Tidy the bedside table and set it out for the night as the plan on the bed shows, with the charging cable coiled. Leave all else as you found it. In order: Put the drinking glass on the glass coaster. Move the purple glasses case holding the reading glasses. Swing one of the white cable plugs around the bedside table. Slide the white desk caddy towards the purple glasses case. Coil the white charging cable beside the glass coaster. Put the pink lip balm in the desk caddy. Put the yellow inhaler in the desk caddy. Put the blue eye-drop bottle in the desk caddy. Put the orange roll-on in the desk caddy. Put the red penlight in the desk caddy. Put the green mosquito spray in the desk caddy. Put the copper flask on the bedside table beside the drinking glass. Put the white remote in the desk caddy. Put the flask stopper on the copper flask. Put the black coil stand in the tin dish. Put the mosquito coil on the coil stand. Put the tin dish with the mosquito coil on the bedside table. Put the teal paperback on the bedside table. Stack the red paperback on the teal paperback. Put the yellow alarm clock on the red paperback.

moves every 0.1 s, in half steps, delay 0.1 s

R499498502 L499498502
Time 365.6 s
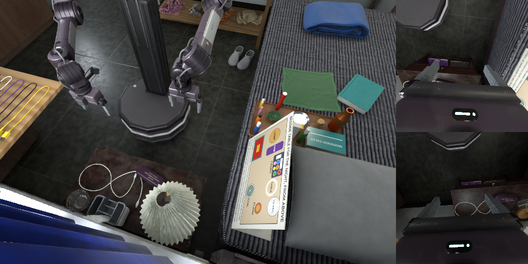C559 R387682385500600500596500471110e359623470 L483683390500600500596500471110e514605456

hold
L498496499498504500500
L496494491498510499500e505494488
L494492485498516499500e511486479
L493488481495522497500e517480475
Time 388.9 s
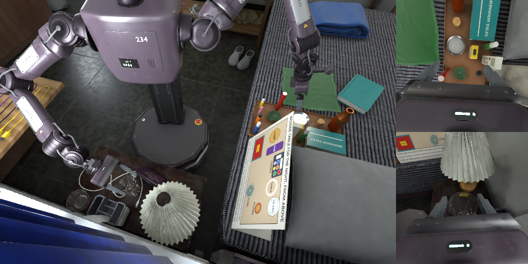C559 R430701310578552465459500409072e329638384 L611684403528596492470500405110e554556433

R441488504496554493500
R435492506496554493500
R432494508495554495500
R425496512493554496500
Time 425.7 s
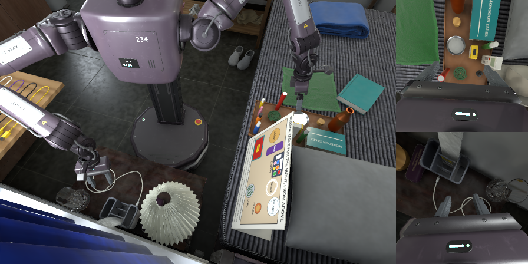C559 R400707313503595469405494470054e339604357 L611684403528596492470500405110e554556433

R458494554526432504500
R449508554524432506500e475502531
R440528558520430507500e473518533
R436546565516426506500e475526533
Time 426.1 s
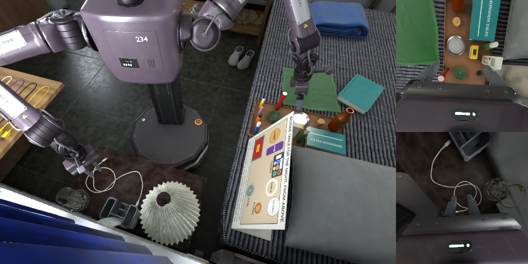C559 R390707325509599492433500426026e331601366 L611684403528596492470500405110e554556433

R439556572508422506500e473534542 Le500502500
R447560577499420506500e471538550
R467556574495418505500e477532543
R485552565491418506500
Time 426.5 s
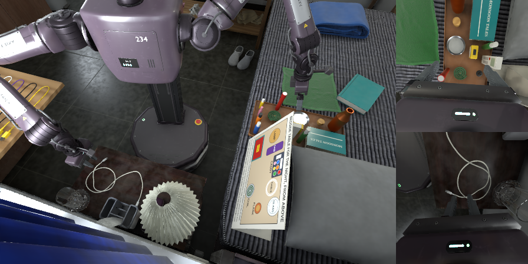C559 R378718339507600501479502402026e324608376 L611684403528596492470500405110e554556433

R499556556494428508500
R505560546498442509500
R503546530499458506500
R500528516500474502500
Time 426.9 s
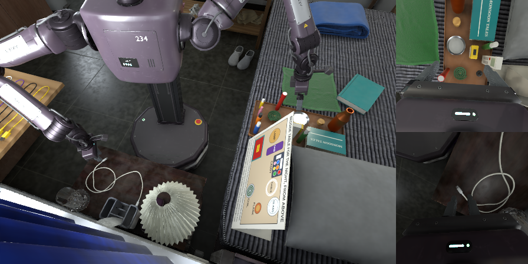C559 R378732352500600500537500407026e325613377 L611684403528596492470500405110e554556433

R500514508500488500500
R501506506500496500500
hold
hold
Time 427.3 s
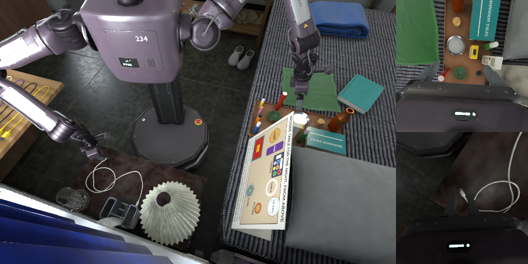C559 R378735354500600500545500410026e326615375 L611684403528596492470500405110e554556433

hold
R498508499500490500503
R498518499500480500500
R498528499500482500500
R500534500500486500500
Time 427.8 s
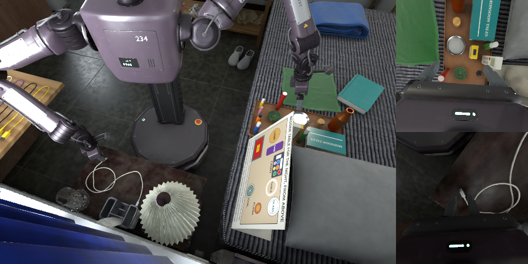C559 R377737354500600500551500414026e327616374 L611684403528596492470500405110e554556433

R500530500500492498503
R498522500500496498495
R499512502500500500500
hold
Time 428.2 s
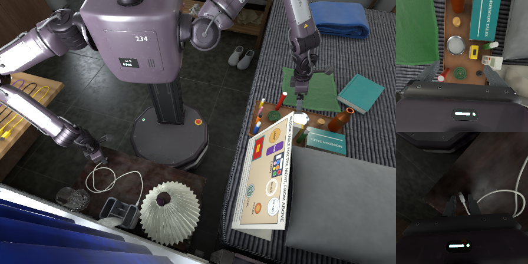C559 R378743353500600500557500418029e329619371 L611684403528596492470500405110e554556433

R500498500500500500505
R500498500500500500490
R500498500500500500476
hold
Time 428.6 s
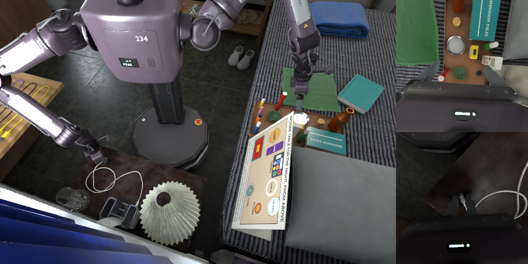C559 R377744354500600500557500418019e329619371 L611684403528596492470500405110e554556433

hold
hold
hold
R514498507498518500500
R530494513499540502500
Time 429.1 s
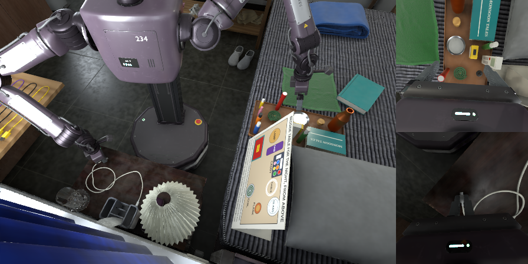C559 R378744353500600501557500418009e329619371 L611684403528596492470500405110e554556433

R545490516499562504500
R555490513499580504500e523526476
R554490511499592504500e529530474
R548490505499598504500e528532481
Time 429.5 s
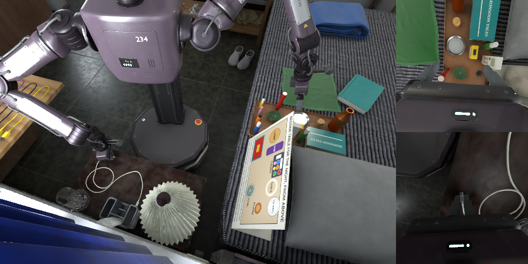C559 R389742356497600500506500400009e332624368 L611684403528596492470500405110e554556433

R536494497501602504500e523528486
R521500487501602504500
R509502469500602502500
R498504451502600501500
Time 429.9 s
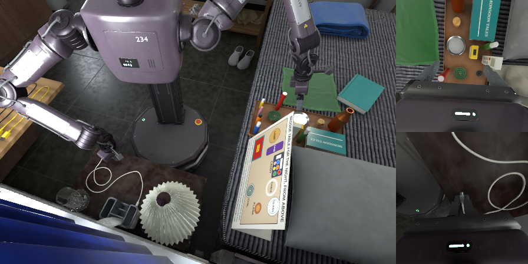C559 R395741355495600503442500418009e337630365 L611684403528596492470500405110e554556433

R491504436502600501500
R489504431502600500500
R492504434500600500500
R498504443500598500500
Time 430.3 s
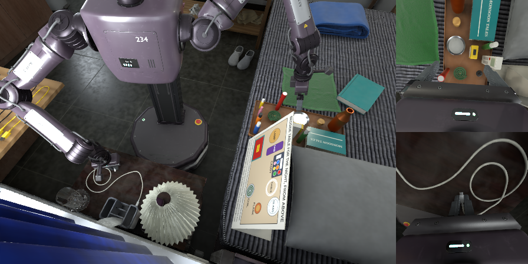C559 R394742342499600508402500482009e339633365 L611684403528596492470500405110e554556433

R516502455496598501500e515516494
R535498465493600504500
R550496469492598508500
R553496473490596511500
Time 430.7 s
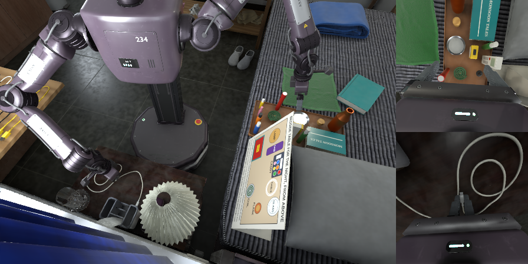C559 R399743330502600504422500563009e342637364 L611684403528596492470500405110e554556433

R532496478494598508500
R498498484497600503500
R458498490500600498500
R429498497499598496500
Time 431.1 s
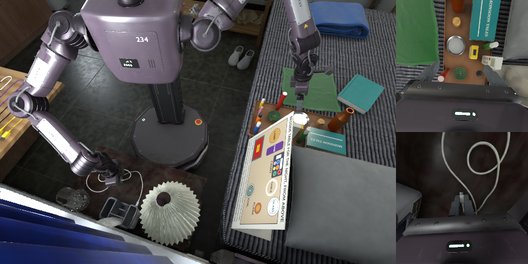C559 R403742326499600500487500599009e348644363 L611684403528596492470500405110e554556433

R412498501499596496500e449488545
R406498502499592496500
R410498502497592495500
R415500504497594497500
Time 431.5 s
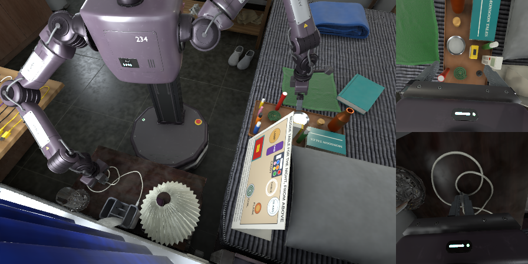C559 R384742326501600499557500582009e337642374 L611684403528596492470500405110e554556433

R435498504498596499500
R458498506498600499500
R484500520500600500500
R505502536502598500500e496508517
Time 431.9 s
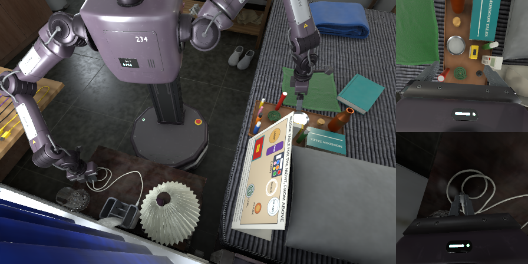C559 R371742327501600496598500521009e331641383 L611684403528596492470500405110e554556433

R519504551504594499500
R527504559504586499500
R525502553504568499500
R520502540503548497500
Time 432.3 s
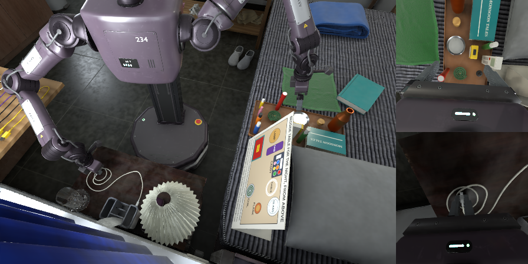C559 R376743338499600499589500455009e330643389 L611684403528596492470500405110e554556433

R512502522501526498500
R502500508
hold
R498500500500500500500
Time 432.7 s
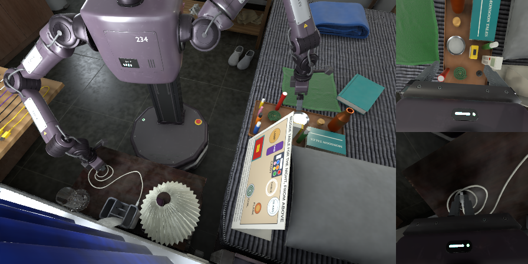C559 R378743342500600500580500440009e330644391 L611684403528596492470500405110e554556433

R498500500500502500514
R500500500500500500511
hold
hold
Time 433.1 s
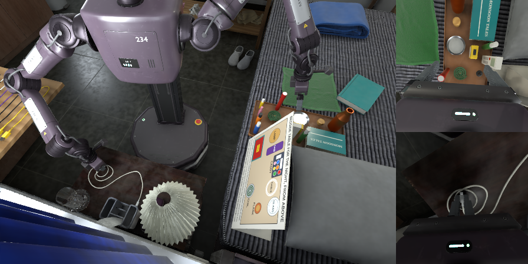C559 R378743342500600500580500440009e330644391 L611684403528596492470500405110e554556433

hold
hold
R500498502500500500506
R499488502
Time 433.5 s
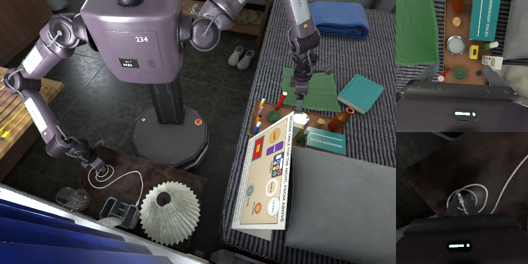C559 R378743342500600500580500440020e330644391 L611684403528596492470500405110e554556433

R498478500
R498466500500498500500
R500458500500494500500
R500462500500492500500
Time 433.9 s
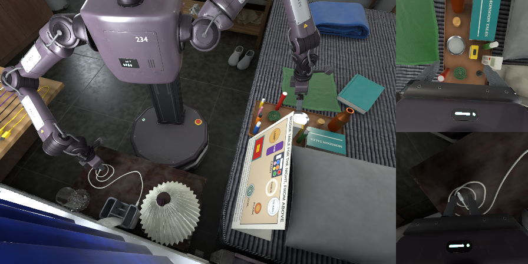C559 R378737342500600500581500441026e329642391 L611684403528596492470500405110e554556433

R499474502500494500500
R499488502
R500496500
hold
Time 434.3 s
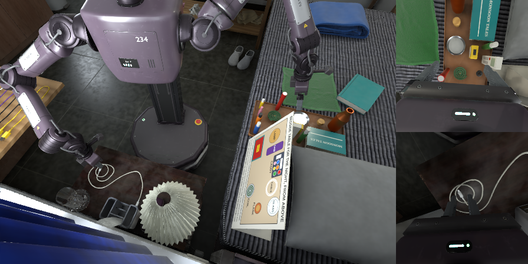C559 R378732342500600500583500444026e327640391 L611684403528596492470500405110e554556433

hold
hold
hold
hold
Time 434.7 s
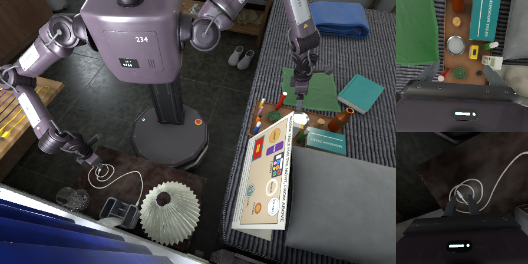C559 R378732342500600500583500444026e327640391 L611684403528596492470500405110e554556433

hold
hold
hold
hold
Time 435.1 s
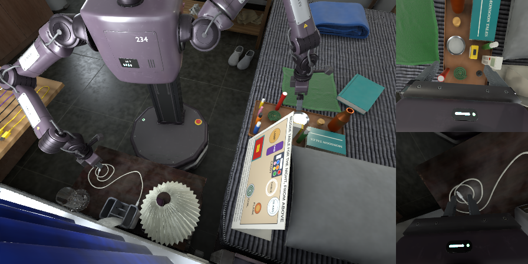C559 R378732342500600500583500444026e328640391 L611684403528596492470500405110e554556433

hold
hold
hold
hold
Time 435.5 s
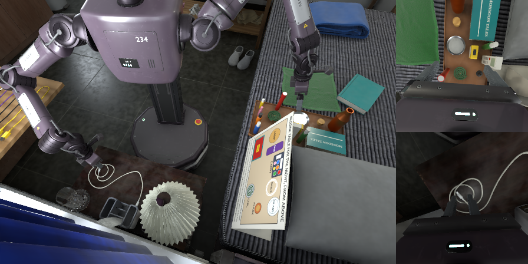C559 R378732342500600500583500444026e328640391 L611684403528596492470500405110e554556433

hold
R499498502500498500500
R500494500500490500500
R503490495498478499500
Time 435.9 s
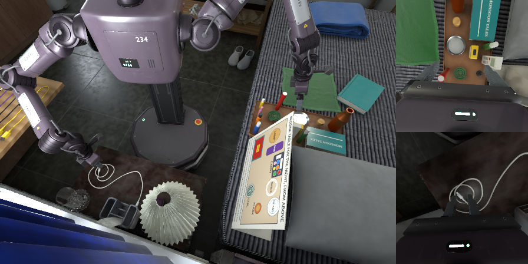C559 R378732342500600500584500446026e327640391 L611684403528596492470500405110e554556433

R509494487497458497500
R516500482495438497500
R525504475491424498500e508500482
R532506470487416499474e507500480
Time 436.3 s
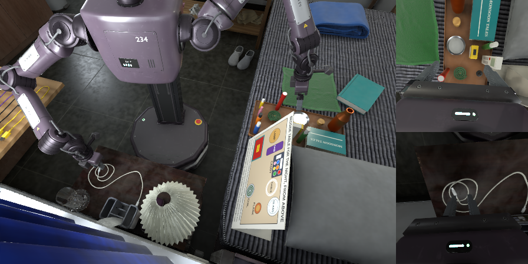C559 R381731339502600498598497481026e328640389 L611684403528596492470500405110e554556433

R539506466482412500500
R543506467478414503500
R542504469475416508500
R539504474475418514500
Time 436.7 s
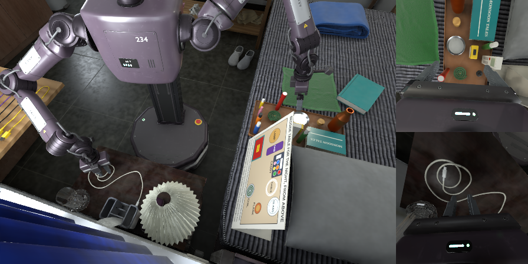C559 R390733331505599486589502545020e330641386 L611684403528596492470500405110e554556433

R535502481474422521500
R527498485474426527500
R518496489476428535500e506494482
R512496489479428540500
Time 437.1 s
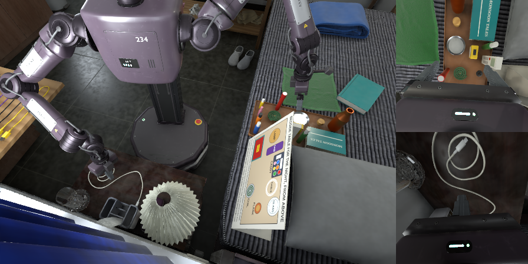C559 R397733326500595470546527585000e332642383 L611684403528596492470500405110e554556433

R503494487486428545500
R496494484493430549500
R491492480500428549500
R485494479506428550500
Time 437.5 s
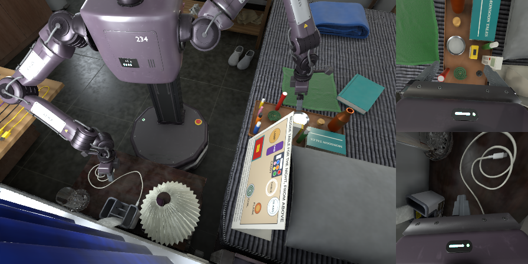C559 R397732323488590459484539591000e335641377 L611684403528596492470500405110e554556433

R480494478512426551500e525482453
R480494476518426549500e525478451
R479494474525426543500
R477498475528424540500
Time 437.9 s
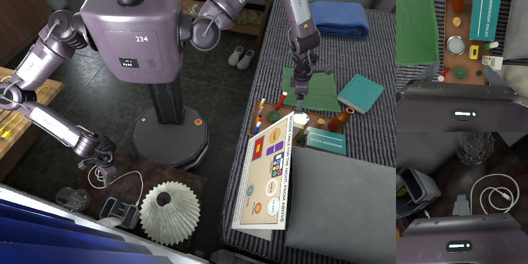C559 R393731318478588459426512566000e340637367 L611684403528596492470500405110e554556433

R475498475530422538500
R478498479533422533500
R481500482534422529500
R484500483533420527500
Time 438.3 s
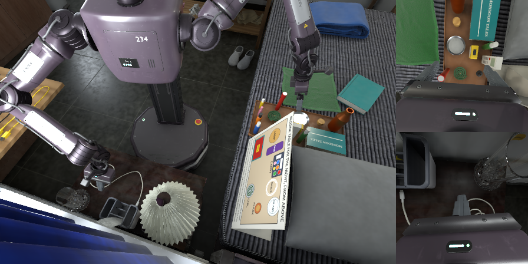C559 R388731312476591467403478512000e343631360 L611684403528596492470500405110e554556433

R483502488533420525500
R485502491534420521500
R486502495535420518500e515470478
R487504499535418516500
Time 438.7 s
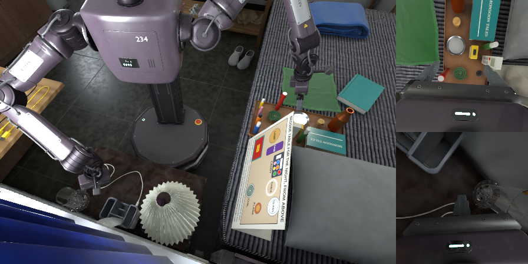C559 R385731310476594475417467455000e345625355 L611684403528596492470500405110e554556433

R491504506534416512500
R491504513533416508500
R493506520532418505500
R494508534531418501500
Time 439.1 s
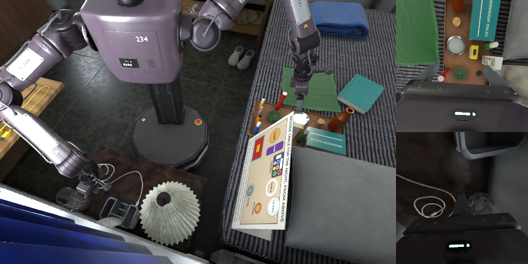C559 R383733311480597488473483405000e348619351 L611684403528596492470500405110e554556433

R493508564529426491500
R489508591525436484500
R486508602516448480500
R486504594507460480500
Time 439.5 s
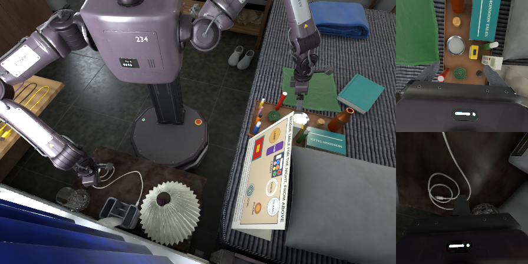C559 R382735327491600499526502403000e343615355 L611684403528596492470500405110e554556433

R490502562503470487500
R495502528501478494500
R496500509500486498500
R499500504e500494498
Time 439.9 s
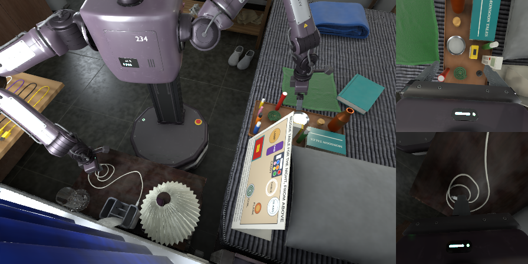C559 R380735338500600500546500411000e333614364 L611684403528596492470500405110e554556433

R499500502500498498500e503492495
Re500498500
R499500502500500500500
R500500500
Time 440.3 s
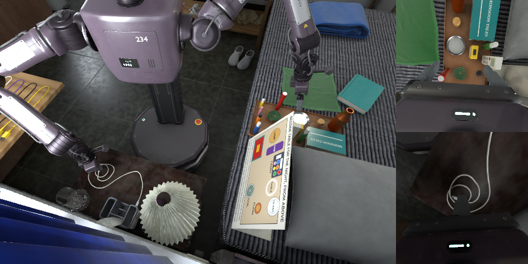C559 R380735338500600500547500412000e333613364 L611684403528596492470500405110e554556433

hold
hold
R499512502500486500500
R499528502500474500500
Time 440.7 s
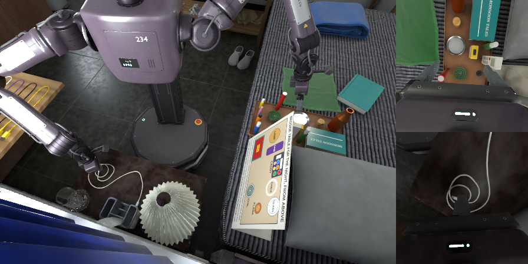C559 R380736338500600500549500413000e333613363 L611684403528596492470500405110e554556433

R498538500500480500500
R498540500500494500540
R499526502500518500540
R500506500498542500540
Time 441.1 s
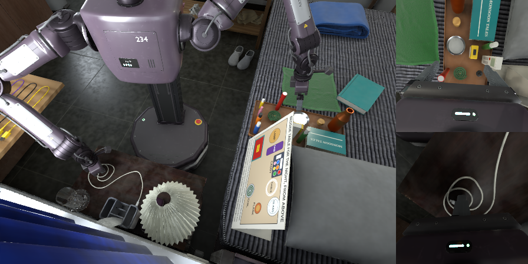C559 R380744339500600501557501418000e336617361 L611684403528596492470500405110e554556433

R500498498498566500540
R500498502500584500540
R498500500500596500540
R500500500500602500529
